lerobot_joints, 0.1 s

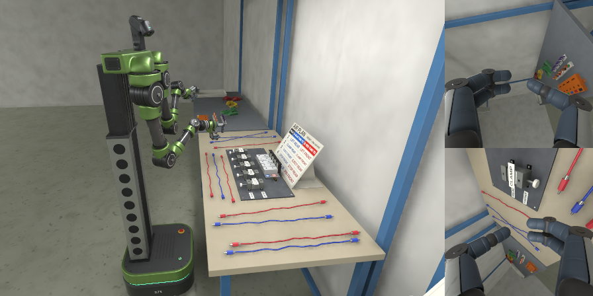R joints -59 6 105 -59 -44 -115, 476 228 173, 61 39 -69, -70 -13 -70, 24, tips 0 -21 129, 12 20 130, -12 20 130. L joints 74 12 133 17 -101 -34, 333 699 373, 79 61 -10, -23 14 -96, 23, tips 0 21 130, 12 -19 130, -12 -19 130. Torso joints 660. Base. Camera 295 -1428 804, 10 91 -40, 99 -11 0
{"right_j1.pos": -59.2, "right_j2.pos": 5.5, "right_j3.pos": 105.1, "right_j4.pos": -58.8, "right_j5.pos": -43.6, "right_j6.pos": -115.3, "right_grip.pos": 19, "right_thumb_x.pos": 0.0, "right_thumb_y.pos": -21.2, "right_thumb_z.pos": 129.2, "right_index_x.pos": 11.5, "right_index_y.pos": 19.6, "right_index_z.pos": 130.4, "right_middle_x.pos": -11.5, "right_middle_y.pos": 19.6, "right_middle_z.pos": 130.4, "left_j1.pos": 74.4, "left_j2.pos": 12.2, "left_j3.pos": 133.2, "left_j4.pos": 17.1, "left_j5.pos": -101.1, "left_j6.pos": -34.0, "left_grip.pos": 18, "left_thumb_x.pos": 0.0, "left_thumb_y.pos": 20.6, "left_thumb_z.pos": 129.6, "left_index_x.pos": 11.5, "left_index_y.pos": -19.4, "left_index_z.pos": 130.2, "left_middle_x.pos": -11.5, "left_middle_y.pos": -19.4, "left_middle_z.pos": 130.2, "t1.pos": 660.0, "forward.pos": 0.0, "left.pos": 0.0, "turn_left.pos": 0.0}

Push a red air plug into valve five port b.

{"right_j1.pos": -59.0, "right_j2.pos": 6.0, "right_j3.pos": 104.6, "right_j4.pos": -57.3, "right_j5.pos": -45.2, "right_j6.pos": -116.4, "right_grip.pos": 19, "right_thumb_x.pos": 0.0, "right_thumb_y.pos": -21.4, "right_thumb_z.pos": 129.3, "right_index_x.pos": 11.5, "right_index_y.pos": 18.8, "right_index_z.pos": 129.8, "right_middle_x.pos": -11.5, "right_middle_y.pos": 18.8, "right_middle_z.pos": 129.8, "left_j1.pos": 74.4, "left_j2.pos": 12.2, "left_j3.pos": 133.1, "left_j4.pos": 17.1, "left_j5.pos": -101.1, "left_j6.pos": -33.9, "left_grip.pos": 18, "left_thumb_x.pos": 0.0, "left_thumb_y.pos": 20.7, "left_thumb_z.pos": 129.7, "left_index_x.pos": 11.5, "left_index_y.pos": -19.0, "left_index_z.pos": 130.0, "left_middle_x.pos": -11.5, "left_middle_y.pos": -19.0, "left_middle_z.pos": 130.0, "t1.pos": 660.0, "forward.pos": -0.1, "left.pos": -0.2, "turn_left.pos": 0.0}
